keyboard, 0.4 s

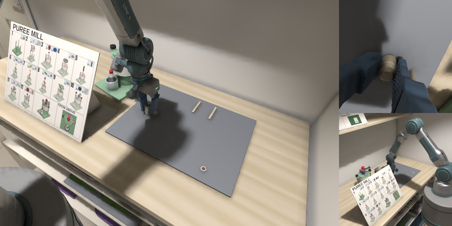R -60 506 576, 8 99 11, -84 0 54, 20. Base. Camera 546, 4 68 73, 100 -6 0

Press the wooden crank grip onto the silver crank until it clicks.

> a1 r47 w2 x9
